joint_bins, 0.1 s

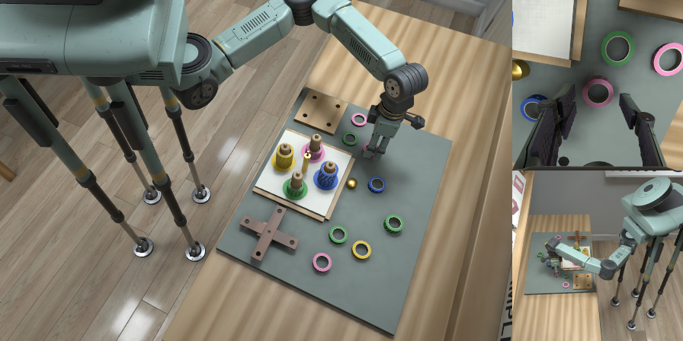R joints -39 107 85 98 72 93 -45, 723 -105 925, 0 0 -100, 26 97 0, 58. Torso joints 619. Base. Camera 419 -686 1819, -2 48 -88, 100 3 0

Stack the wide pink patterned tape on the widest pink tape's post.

127 126 130 131 130 126 127 124 128 128 128 128
